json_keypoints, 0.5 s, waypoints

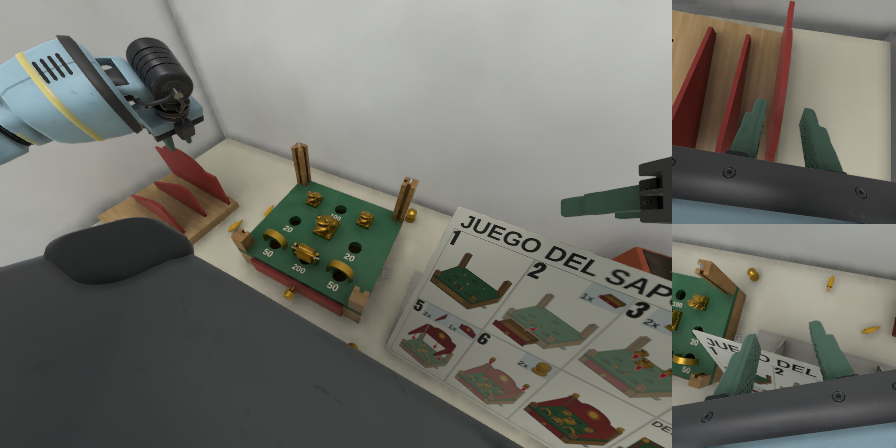R 465 -145 326, 52 24 -82, 43 -90 0, 49. L 440 619 198, 8 57 -82, 99 -13 1, 34. Base. Camera 179 36 508, 55 29 -78, 47 -88 0
{"right": {"points": [402.1, -174.4, 423.6, 450.2, -113.7, 325.6, 479.8, -176.4, 325.8]}, "left": {"points": [430.9, 551.2, 296.6, 467.0, 615.6, 198.2, 413.7, 622.6, 197.9]}, "base": [0.0, 0.0, 0.000]}

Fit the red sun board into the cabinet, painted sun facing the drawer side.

{"right": {"points": [402.0, -174.4, 423.6, 450.1, -113.7, 325.6, 479.7, -176.3, 325.8]}, "left": {"points": [438.5, 597.5, 240.7, 470.8, 663.9, 142.4, 417.3, 668.1, 142.3]}}
